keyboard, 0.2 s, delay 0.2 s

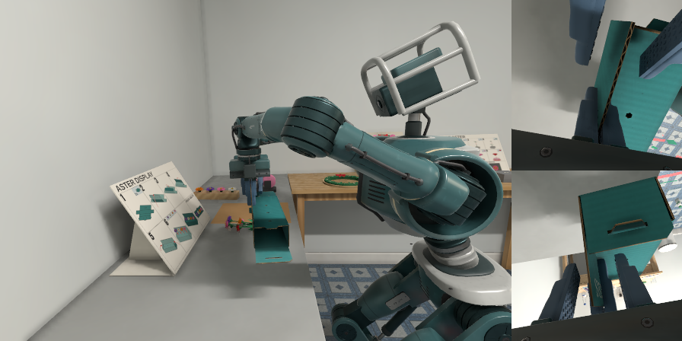R -19 206 757, 2 71 -71, 100 1 4, 40. L -21 223 703, 1 100 0, 100 -1 4, 1. Base. Camera 416, -1 19 98, 100 4 0

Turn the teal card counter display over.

R> w1 x40 L> x1
